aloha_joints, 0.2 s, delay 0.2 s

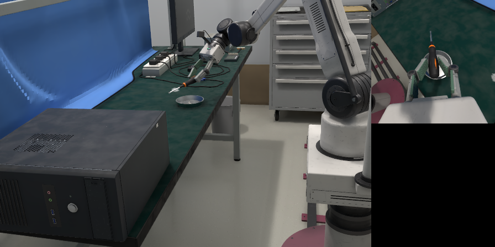R joints 43 28 131 51 96 85, 591 -267 103, 45 63 -63, 81 -58 -1, 27. Torso joints 111. Camera 163 1339 563, 26 -89 -37, -96 -26 -6
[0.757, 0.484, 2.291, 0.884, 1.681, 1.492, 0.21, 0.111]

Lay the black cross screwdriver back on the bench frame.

[0.592, 0.539, 2.303, 0.941, 1.584, 1.573, 0.00, 0.111]
